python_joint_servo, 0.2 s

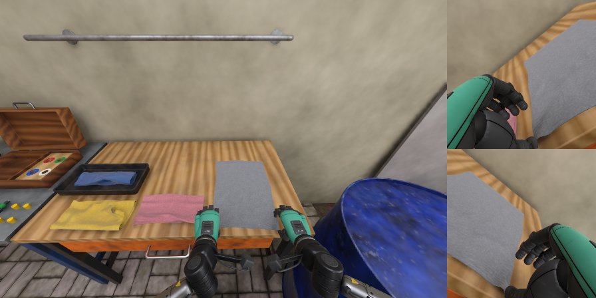R joints -10 62 -39 131 -31 -53 85, 374 -201 849, 40 0 -92, 92 2 40, 40, tips 15 20 125, 21 74 125, 4 74 125, -13 75 122, -27 77 109. L joints 1 27 -56 122 -42 -70 67, 372 32 854, 40 0 -92, -92 -1 -40, 39, tips 15 -20 125, 21 -74 126, 4 -74 126, -13 -75 122, -27 -77 110. Torso joints 320. Base. Head 0 34. Camera 112 0 1390, 79 0 -61, 0 -100 0
right.servo_j([-0.175, 1.081, -0.686, 2.295, -0.542, -0.931, 1.486])
right.gripper.move(0.040)
right.move_thumb(0.015, 0.020, 0.125)
right.move_index(0.021, 0.074, 0.125)
right.move_middle(0.004, 0.074, 0.125)
right.move_ring(-0.013, 0.075, 0.122)
right.move_little(-0.027, 0.077, 0.109)
left.servo_j([0.012, 0.463, -0.970, 2.137, -0.728, -1.219, 1.177])
left.gripper.move(0.039)
left.move_thumb(0.015, -0.020, 0.125)
left.move_index(0.021, -0.074, 0.126)
left.move_middle(0.004, -0.074, 0.126)
left.move_ring(-0.013, -0.075, 0.122)
left.move_little(-0.027, -0.077, 0.110)
torso.move(0.320)
base.move(0.000, 0.000, 0.000)
head.move(-0.001, 0.601)

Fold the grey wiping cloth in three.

right.servo_j([-0.131, 1.063, -0.686, 2.280, -0.477, -0.937, 1.441])
right.gripper.move(0.046)
right.move_thumb(0.015, 0.015, 0.125)
right.move_index(0.021, 0.079, 0.125)
right.move_middle(0.004, 0.079, 0.125)
right.move_ring(-0.013, 0.079, 0.122)
right.move_little(-0.027, 0.081, 0.109)
left.servo_j([0.040, 0.446, -0.950, 2.124, -0.675, -1.224, 1.143])
left.gripper.move(0.045)
left.move_thumb(0.015, -0.015, 0.125)
left.move_index(0.021, -0.078, 0.126)
left.move_middle(0.004, -0.078, 0.126)
left.move_ring(-0.012, -0.079, 0.122)
left.move_little(-0.027, -0.081, 0.110)
